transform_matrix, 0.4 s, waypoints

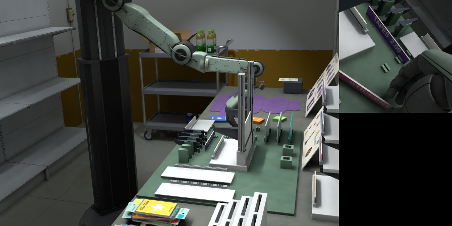R 585 314 59, 11 18 -98, -52 -83 -21, 15, tips 19 39 148, 30 73 150, 8 73 150, -13 49 80. Base. Camera 1916 -996 705, -79 54 -30, 58 81 -5
matrix: 0.849 -0.518 0.107 0.585 -0.529 -0.831 0.175 0.314 -0.002 -0.205 -0.979 0.059; gripper: 0.015; thumb: 0.019 0.039 0.148; index: 0.030 0.073 0.150; middle: 0.008 0.073 0.150; ring: -0.013 0.049 0.080
base: 0.000 0.000 0.000

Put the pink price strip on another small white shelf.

matrix: 0.849 -0.517 0.108 0.585 -0.528 -0.831 0.177 0.315 -0.001 -0.207 -0.978 0.041; gripper: 0.013; thumb: 0.019 0.041 0.148; index: 0.030 0.072 0.150; middle: 0.008 0.071 0.150; ring: -0.013 0.049 0.079
base: 0.000 0.000 0.001
